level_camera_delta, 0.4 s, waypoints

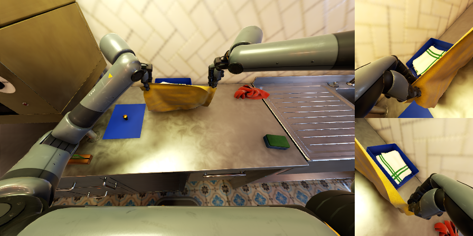R 171 344 478, 3 99 -9, -29 10 95, 0, tips 17 44 122, 24 55 126, 6 44 121, -14 43 56. L -138 341 464, 0 100 1, -18 1 -98, 0, tips 17 -36 125, 24 -50 125, 6 -46 124, -14 -42 56. Base. Head 0 52. Camera 1466, 0 78 62, 100 0 0

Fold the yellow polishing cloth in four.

R504565423476486491500t505527486i498478491m500493495r500500500 L503567423499514500500t504463483i499517492m500513491r500500500 B500500500
